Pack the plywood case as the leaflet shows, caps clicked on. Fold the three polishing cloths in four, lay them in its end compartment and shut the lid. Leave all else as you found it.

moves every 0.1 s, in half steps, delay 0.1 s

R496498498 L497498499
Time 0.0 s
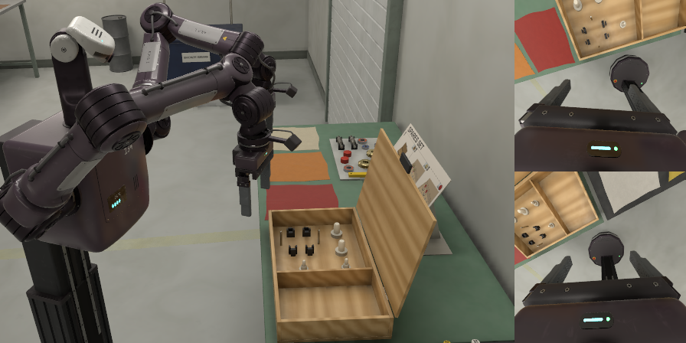C528 R496650499500600500466500406110e437580451 L501660599500600500465500406110e430581627

B500501499
B499504498
B497509495
R497500502 B495514492
B494518490
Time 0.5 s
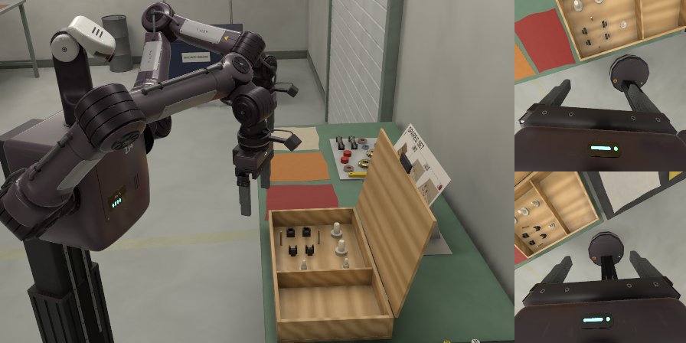C528 R496650500500600500464500407110e437580453 L502660600500600500464500407110e431581628

B493522488
B492526486
B491530483
B490533481
B488537479
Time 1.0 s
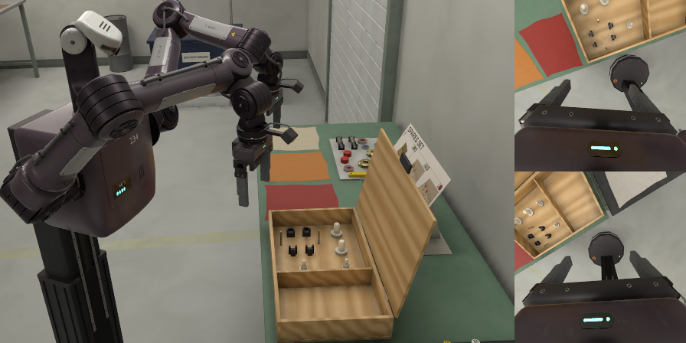C528 R495650509500600500459500409110e434580465 L507660609500600500459500409110e437581640

B487541478
B487544476
B486546474
B485549473
B485551472
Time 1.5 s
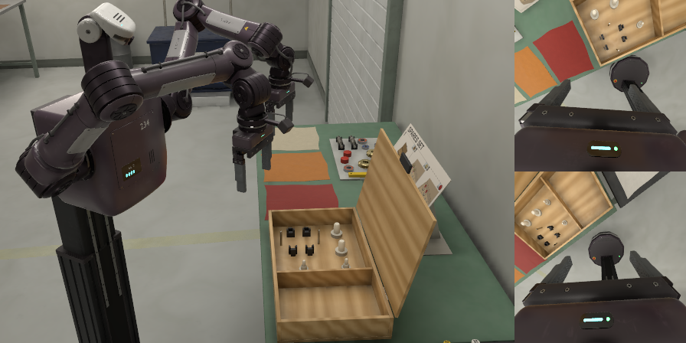C528 R495650525500600500451500413110e430580485 L516660623500600500451500413110e449581659

B485553471
B484555469
B483556468
B483557468
B483558469
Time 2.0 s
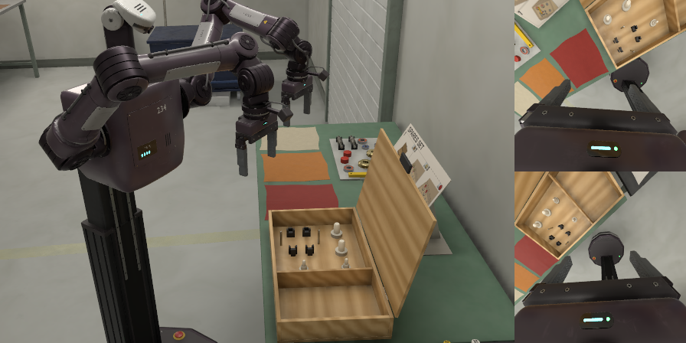C528 R498650544500600500441500419110e428580512 L530660639500600500441500419110e468581682

B483558468
B483558467
B483558468
B483557468
B483556469
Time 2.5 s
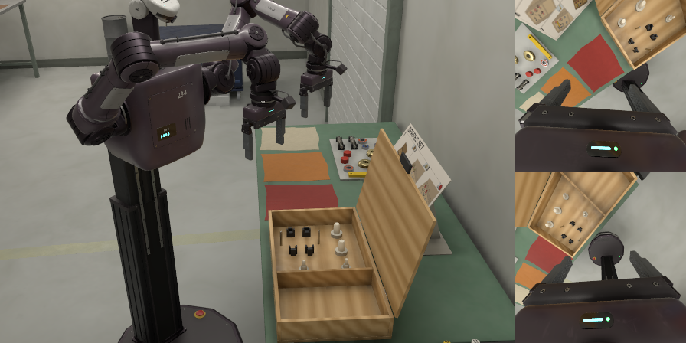C528 R503650564500600500431500427110e430580540 L546660654500600500431500427110e490581705

B484555470
B484553471
B485551471
B485549472
L494498499 B486546474
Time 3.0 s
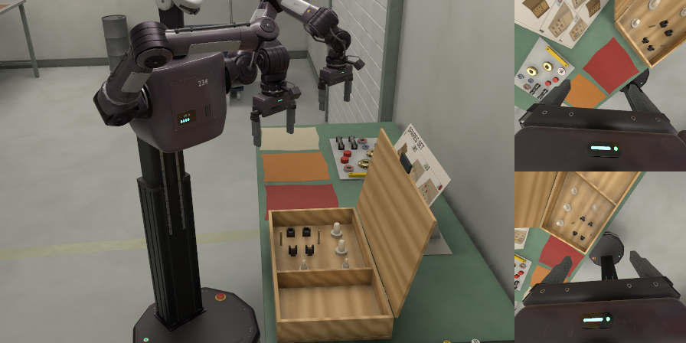C528 R509650581500600500423500436110e434580567 L563660666500600500423500436110e514581723

B487543476
B488540478
B489537480
B490534481
B490530483
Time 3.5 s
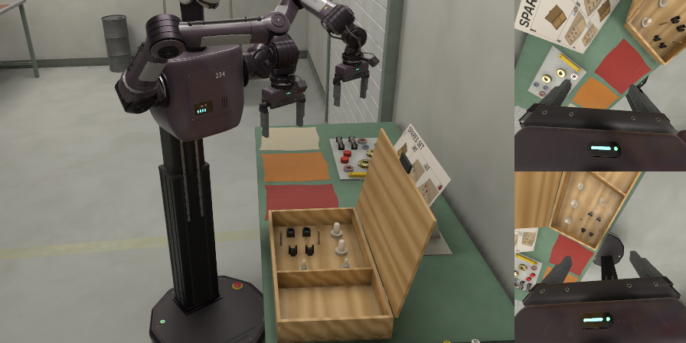C528 R516650594500600500418500443110e440580587 L577660674500600500418500443110e533581735

B491526485
B493521488
B495517490
B496513493
B497509495
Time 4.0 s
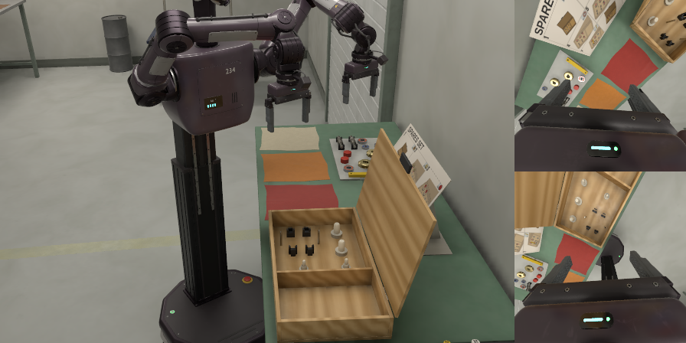C528 R519650601500600500415500447110e444580598 L584660677500600500415500447110e545581742

B498505497
hold
hold
hold
hold
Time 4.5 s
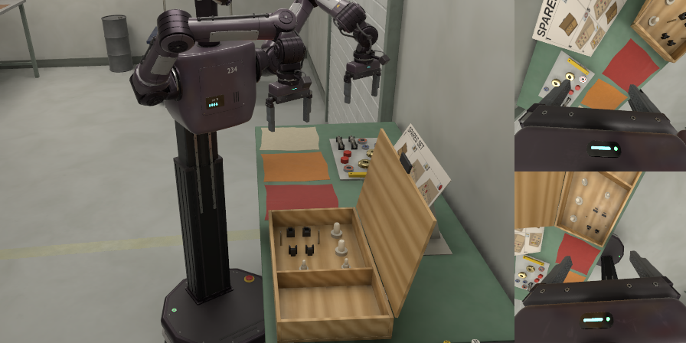C528 R520650602500600500415500448110e445580601 L585660678500600500415500448110e547581743

hold
hold
hold
hold
hold
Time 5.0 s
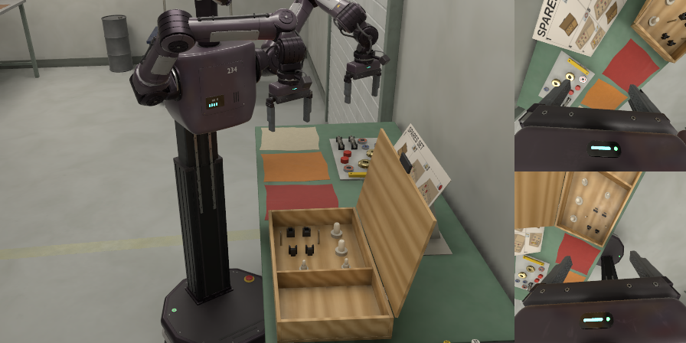C528 R520650602500600500415500448110e445580601 L586660678500600500415500448110e547581743

R489506493e496496500 L500506512500502500480
R479512485e483492499 L506516525
R472518478e473490495 L510524539500504500500
R462526470e468494487 L513532551500508500500
R451532460e462506474 L518542562500510500500
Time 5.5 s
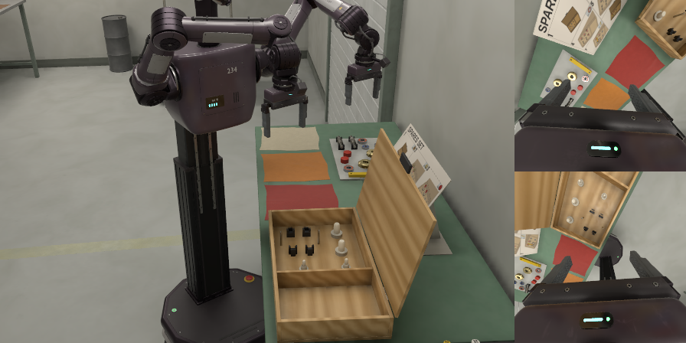C528 R516654598500600500415500448110e441579600 L588665684499600500413499450110e547583746

R447538453e460514466 L523548570501514497500
R446540452 L525550574501516497500
R448536455 L524552572502514499500
R449536457 L524554572502514499500
R452536457 L524556572500516500500
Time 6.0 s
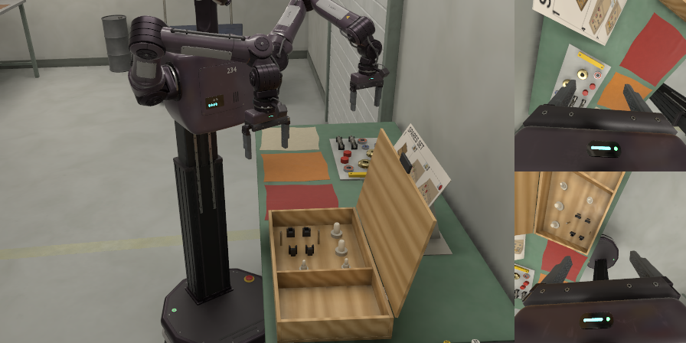C528 R502664585500600500415500447110e428582591 L595679703499600500407499462090e543586753

R449536457 L523558570499518498500
R447538453e463514483 L521562567501518497500
R442542449e461522480 L518568562502520499500
R439542444 L515572554502520499500
R438544442 L512574545499520498500
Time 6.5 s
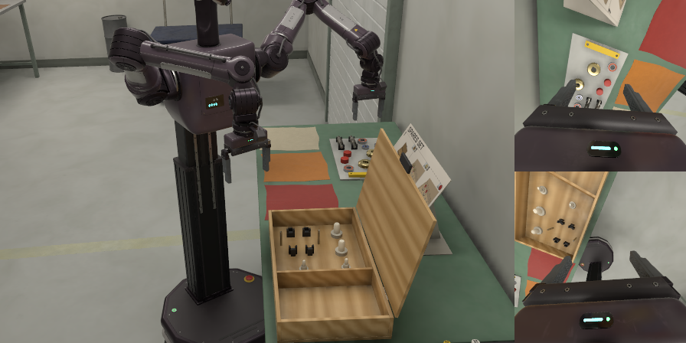C528 R488676571500600500415500447110e417587585 L602698722499600500402499480090e544589754

R437546445 L509574537499520498500
R439544449 L505570527502516499500
R446540452 L502564518502514499500
R454532461 L499558510499510498500
R464524469e481524488 L499552506499506498500
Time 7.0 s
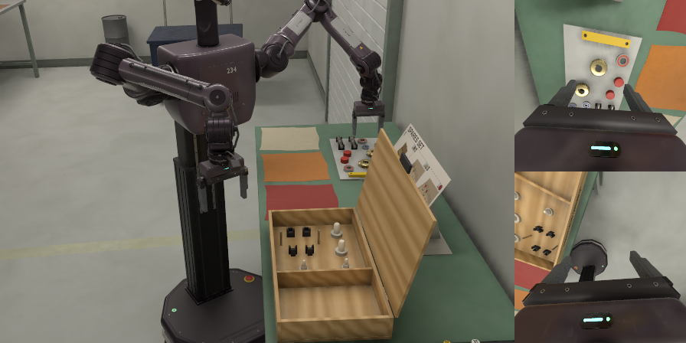C528 R473688556500600500415500447110e406595580 L604718730500600500400500496090e552596754

R473518479e486522490 L498540504500504500500
R480512487 L498528504502504499500
R489506493 L497514502
hold
hold
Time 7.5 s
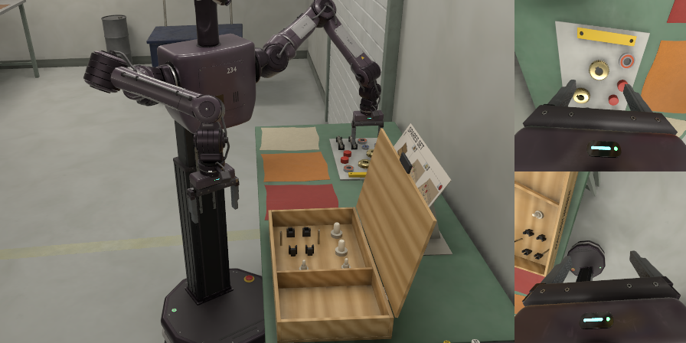C528 R468692552500600500415500447110e401599578 L604727730500600501400500499090e557601753

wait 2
R496498500 L497496499
hold
L496496500
R497498502
hold
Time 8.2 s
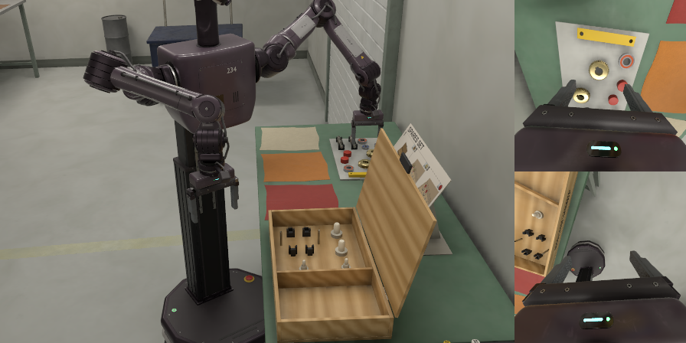C528 R467692552500600500415500447110e401599578 L604726730500600500400500499090e557601753

hold
L498506501498500501486
L498516501
L501528502
L501536502
L499546503
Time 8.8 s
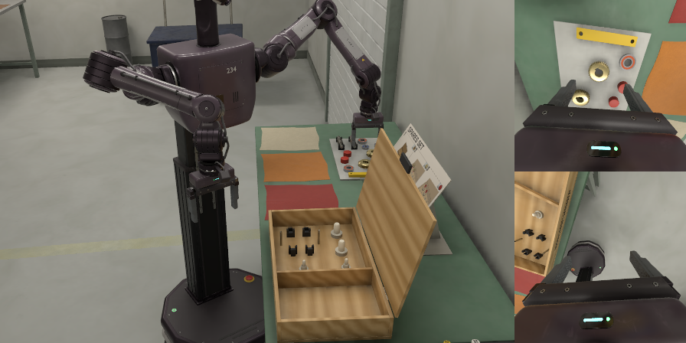C528 R467692552500600500415500448110e401599579 L604730730500600500400500499084e559604752

L498552501
L498552501
L498546501
L498540501
L498532501
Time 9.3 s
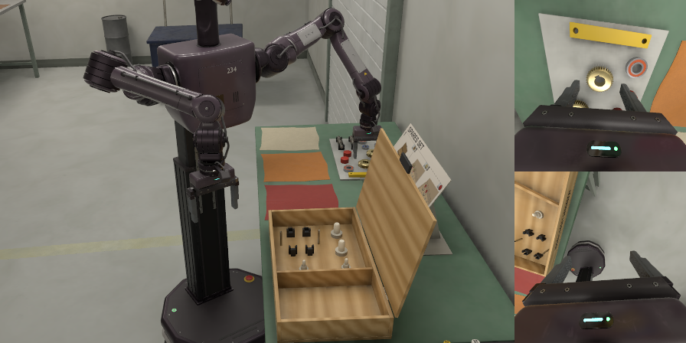C528 R467692552500600500415500447110e401599579 L605744731499600500400499499076e565613750

L496524500
L497516502
L497506499
hold
hold
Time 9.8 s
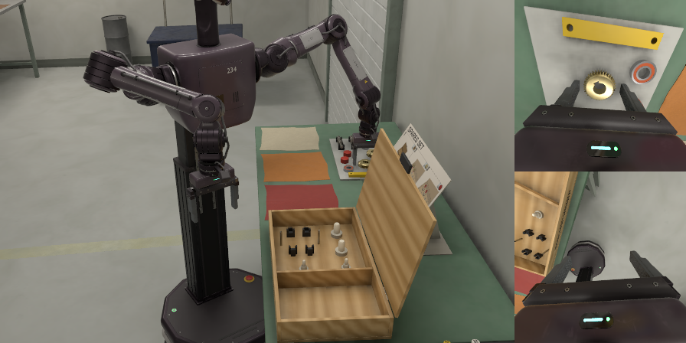C528 R467692552500600500415500447110e401599579 L605750731500600500400500499076e567617749

L498498501
L498498501500500500460
L497498499500500500460
L497498499500500500460
L498498501500500500460
L497498502500500500460
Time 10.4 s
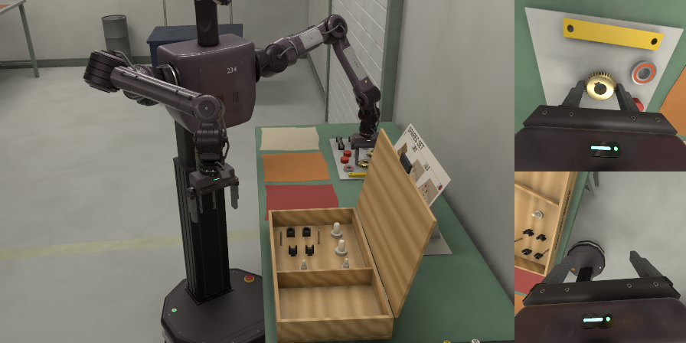C528 R467692552500600500415500448110e401599579 L605750730500600500400500499060e567617749

L497498502499500498490
L497498502500500500490
L498498501500500500490
hold
hold
hold
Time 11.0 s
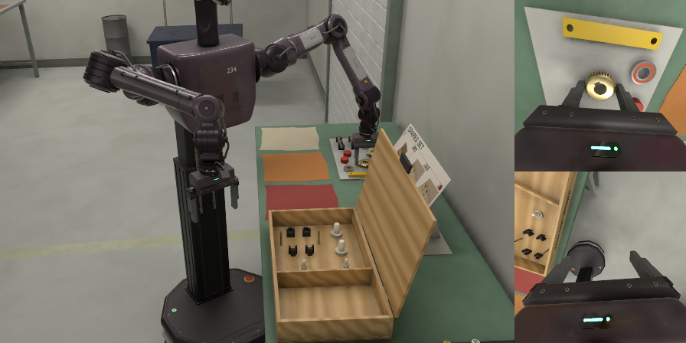C528 R467692552500600500415500447110e401599579 L605750731500600500400500499060e567617749

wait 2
Le495506508
Le495512510
Le492516514
hold
Le493512511
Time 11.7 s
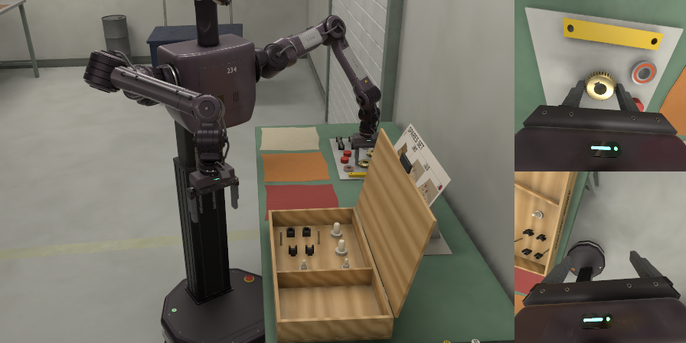C528 R467692552500600500415500447110e401599579 L605750731500600500400500499060e566619751

L496488500
L496474500
L497456502
L496438500
L495422496
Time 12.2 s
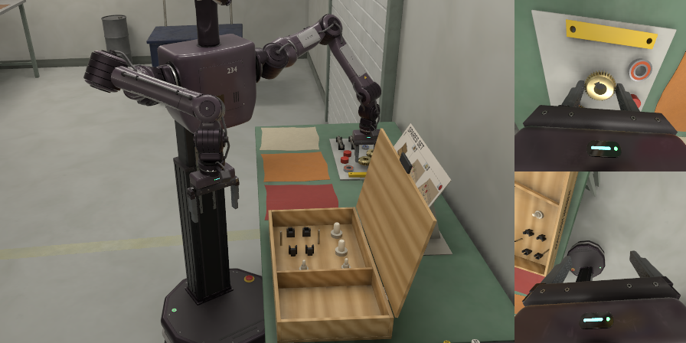C528 R468692552500600500415500448110e401599579 L605746731500600500400500499060e563617754

L493410488
L483414473
L473428453
L464450435e489502509
L458470422e506514501
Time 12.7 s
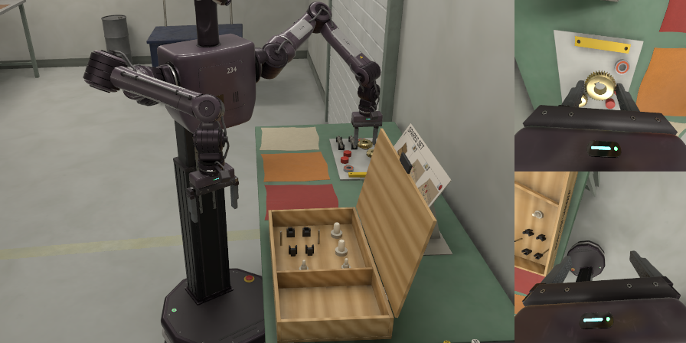C528 R467691552500600500415500448110e401599579 L601724724500600500400500499060e554607759

L456480416
L455484417
L455486417
L455486417
L455486417500500500500
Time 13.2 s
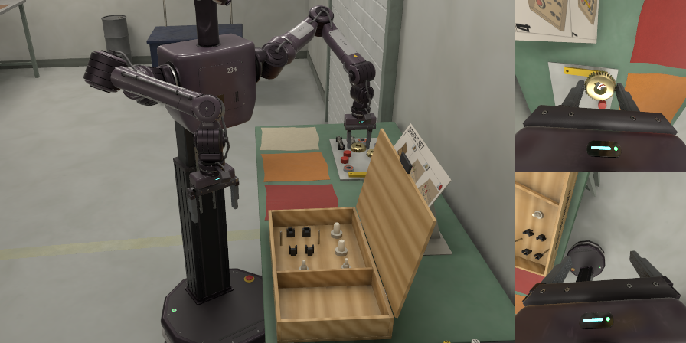C528 R467692552500600500415500447110e401599578 L590719702500600500400500499060e558612757

L455488417
L455488417
L456488419
L466492439
L480494468
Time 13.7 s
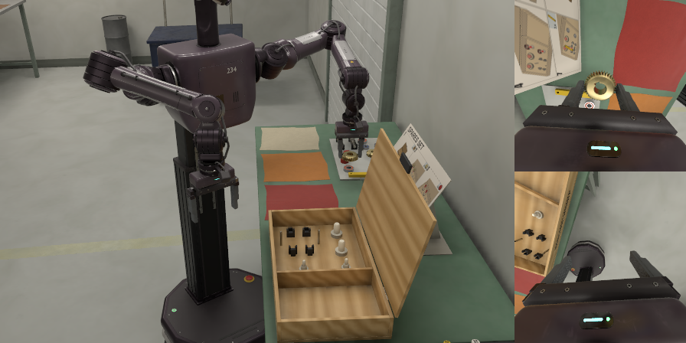C528 R467692552500600500415500447110e401599579 L578716678500600500400500499060e569624748

L490494485
L492496491
L492496491
L493496488
L491496486
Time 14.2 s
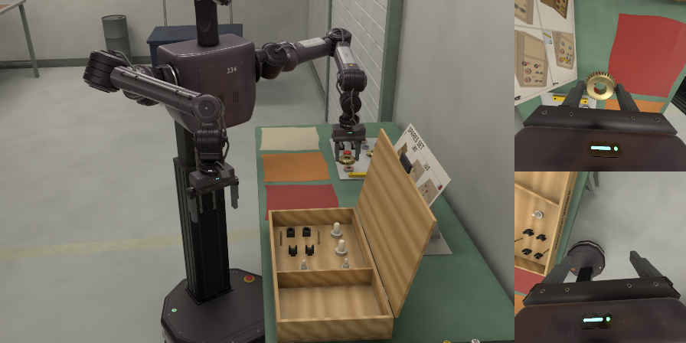C528 R467691552500600500415500447110e401599579 L575716672500600500400500499060e573628743

L490496488
L490494488
L491494489
L489496490
L490498488
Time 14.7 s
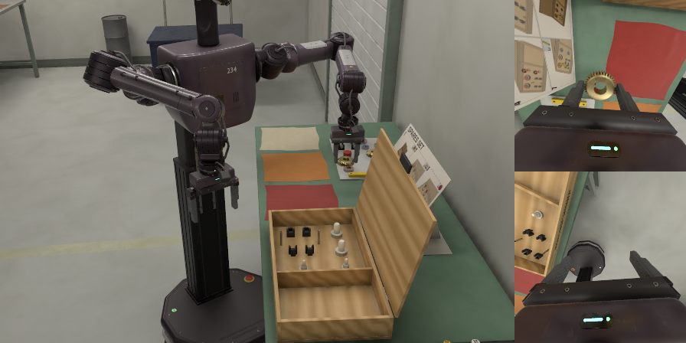C528 R467692552500600500415500447110e401599579 L574715668500600500400500499060e575631740

L491496486
Re507502500 L488496481e511504476
Re507500500 L483494473e517494463
L478492457
L475490449
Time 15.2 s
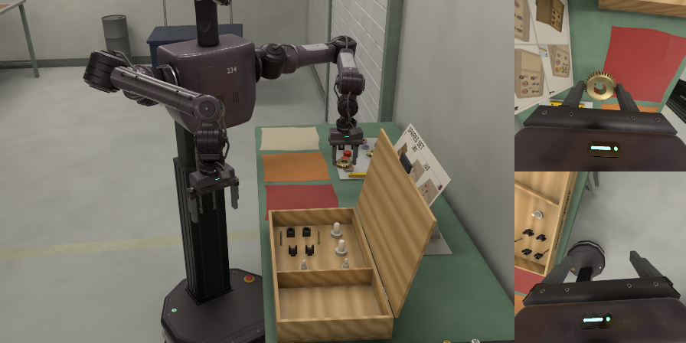C528 R467692552500600500415500448110e401599579 L572716665499600500400499499060e577634736

L475488438
Re506500498 L468492428e526488410
Re506500498 L462494418e520480397
L465492411e512468388
L469494410e502456387
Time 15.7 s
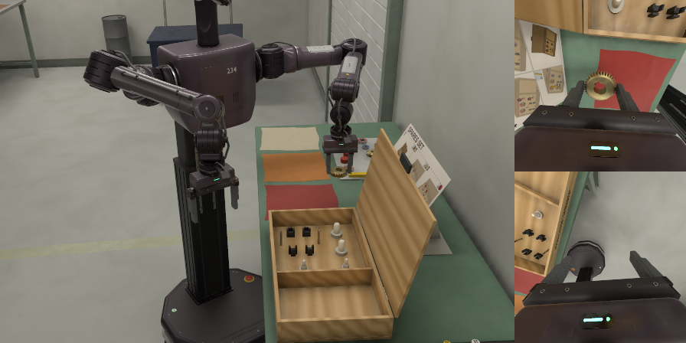C528 R467692552500600500415500448110e401599579 L564715646500600500400500499060e583631715

L477494411e492450394
L482494412e482454397
L490494417e479476407
L494494423e479490421
L495496437
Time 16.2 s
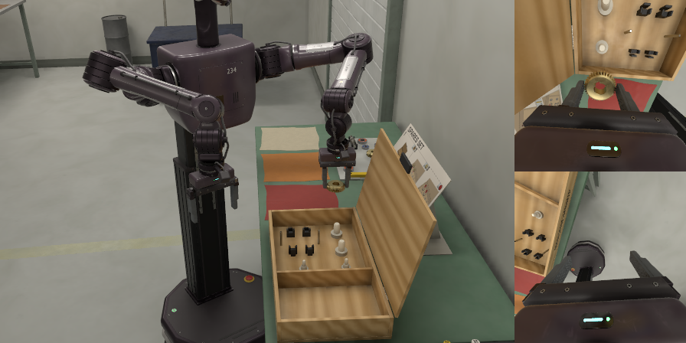C528 R467691552500600500415500447110e401599579 L559714621500600500400500499060e581620687

L498496449
L498496463
L499496479
L499496491
hold
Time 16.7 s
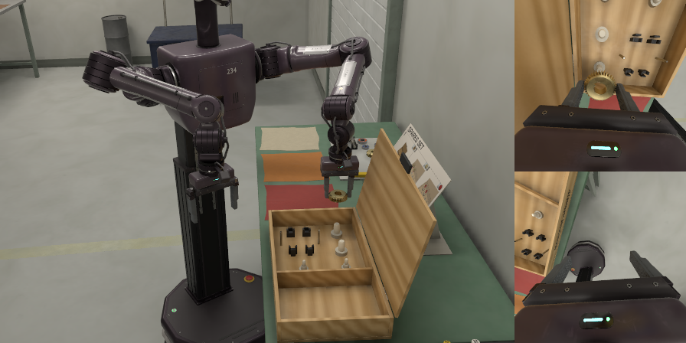C528 R467692552500600500415500447110e401599579 L559714608500600500400500499060e577620675

hold
hold
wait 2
L499496506
hold
hold
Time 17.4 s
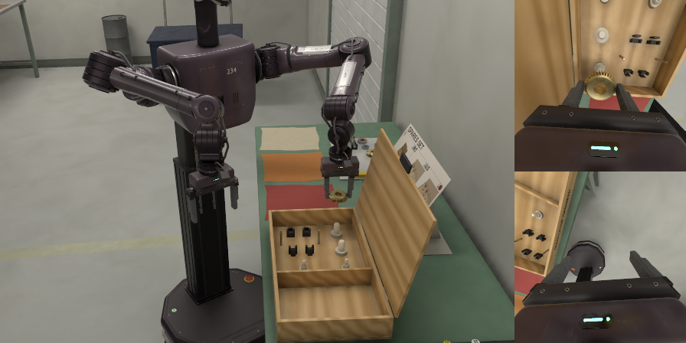C528 R467692552500600500415500448110e401599579 L559714608500600500400500499060e577620675

hold
L499508503
L500520504
L500532507
L500542507
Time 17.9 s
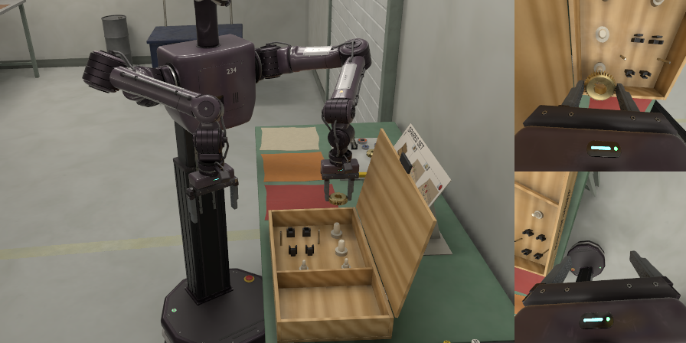C528 R467692552500600500415500447110e401599579 L559718608500600500400500499060e577621675

L500550507
L500554507499498498500e494522483
L500550507
L499538506
L498528504
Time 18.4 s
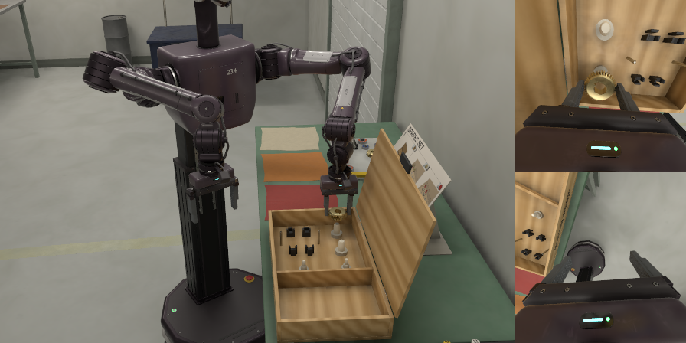C528 R467692552500600500415500448110e401599579 L559732609501600500400501498060e577627673

L498518501
L499508503
hold
hold
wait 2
L498496501
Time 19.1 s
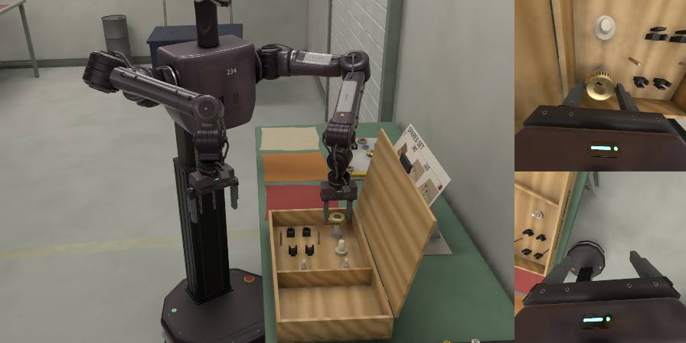C528 R467692552500600500415500448110e401599579 L559737610500600500400500498060e577630672

L498498501500502500500
L496500500501502502500
L496502500
L498504501
L499506503
L499508503
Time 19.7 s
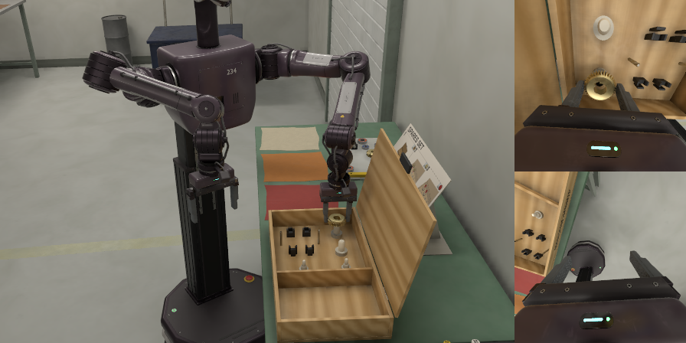C528 R467692552500600500415500448110e401599579 L559738609500600500400500499060e577631671

L499506503
L499506503
L498508504
L498506504
L498506504
